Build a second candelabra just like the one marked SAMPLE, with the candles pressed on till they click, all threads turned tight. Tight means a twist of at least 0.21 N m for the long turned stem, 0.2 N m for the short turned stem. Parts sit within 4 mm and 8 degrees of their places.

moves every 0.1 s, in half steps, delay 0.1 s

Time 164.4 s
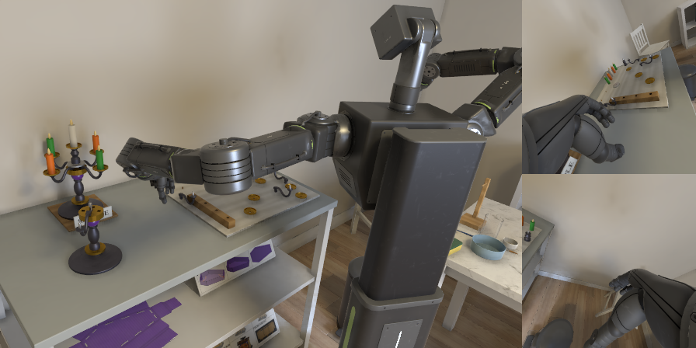C524 R638592621500600500475500597081t513490603i518589604m503590605r489590602l476588586e695534545 L447638504517598510489512401035t512484605i520438605m506437605r492466556l482467550e490581431

L610518606502556499500
L609518604502556499500
L607518603502554499500
L607518603502554499500
L607518602502554499500
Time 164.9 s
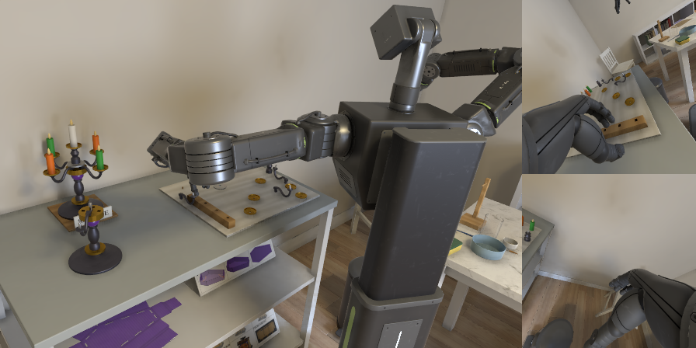C524 R638592621500600500475500597081t513490603i518589604m503590605r489590602l476588586e695534544 L468642525520598505454513412035t512484605i520438605m506437605r492466556l482467550e481582440

L607520602502554499500
L609520602502554499500
L609520602502554499500
L609520604502554499500
L611522605504554499500
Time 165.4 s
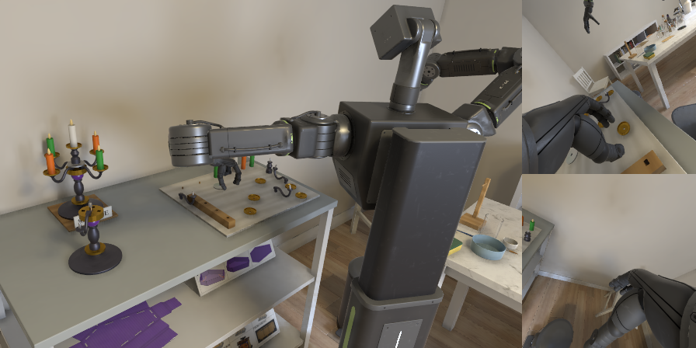C524 R638592621500600500475500597081t513490603i518589604m503590605r489590602l476588586e695534544 L487645543521598498428514432035t512484605i520438605m506437605r492466556l482467550e468583460

L612522605504554499500
L612524605502552499500
L614524606502550499500e502512685
L614526606502550499500
L614526607502548499500
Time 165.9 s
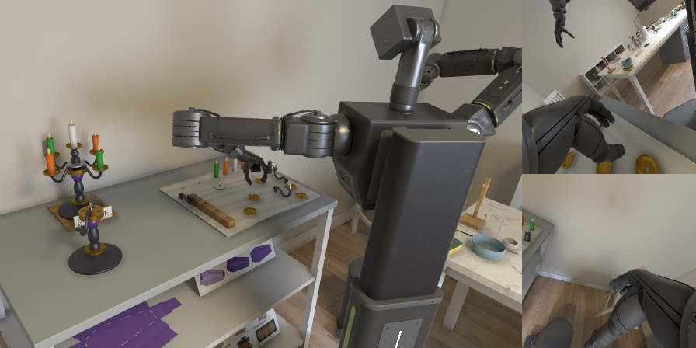C524 R638592621500600500475500597081t513490603i518589604m503590605r489590602l476588586e695534544 L510651565520598491408516465035t512484605i520438605m506437605r492466556l482467550e463585493

L612528607502546501500
L612530605502544499500e572528671
L611532603502542499500e587532660
L598534591504536499500e590532636
L582532574502528499500
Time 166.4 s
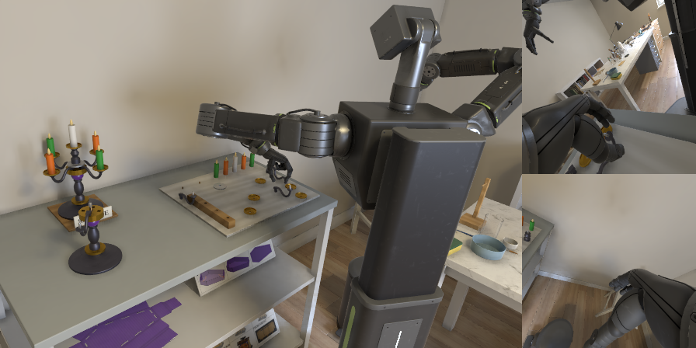C524 R638592621500600500475500597081t513490603i518589604m503590605r489590602l476588586e695534544 L532657586517597486402517495035t512484605i520438605m506437605r492466556l482467550e473590527

L551524547
L527514524502508501500
hold
L502500501
hold
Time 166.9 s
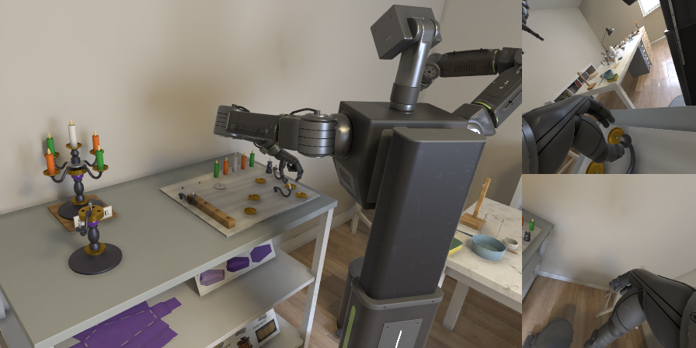C524 R638592621500600500475500597081t513490603i518589604m503590605r489590602l476588586e696534544 L540661594516598485402517505035t512484605i520438605m506437605r492466556l482467550e484594541

hold
hold
hold
L497498497
hold
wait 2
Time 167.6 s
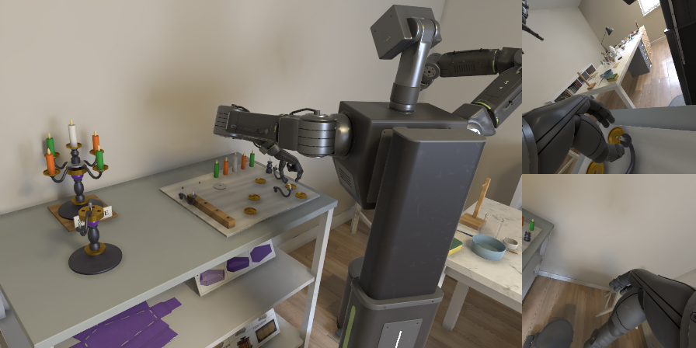C524 R638592621500600500475500597081t513490603i518589604m503590605r489590602l476588586e695534544 L540661594516598485402517505035t512484605i520438605m506437605r492466556l482467550e484594541

L499500498
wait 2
L499512496500502500500
L502524492
L505542491
L507550489t500497500i500503500m500503500
L506542491t500491500i500508500m500509500
